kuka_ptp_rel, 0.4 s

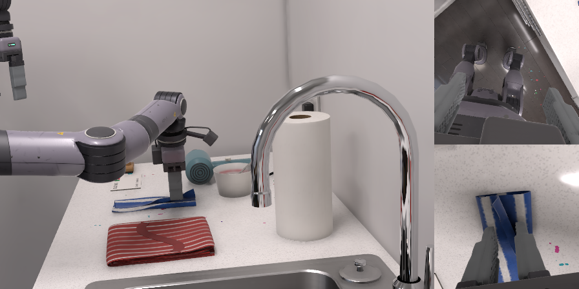R joints 79 50 -72 75 85 -87 -113, 551 -349 34, 13 14 -98, -68 -71 -19, 23. L joints 133 -2 -93 75 133 -97 79, 338 -54 281, 0 0 -100, 0 -100 0, 94. Torso joints 368. Camera -432 -1323 465, 74 63 -23, 64 -77 -7

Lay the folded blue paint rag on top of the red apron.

R: PTP_REL {A1 -0.18, A2 1.55, A3 0.29, A4 1.86, A5 0.14, A6 -0.17, A7 1.31}
R: GRIP(26.2)
L: PTP_REL {A1 0.05, A2 -0.04, A3 0.02, A4 0.01, A5 0.02, A6 0.00, A7 0.06}
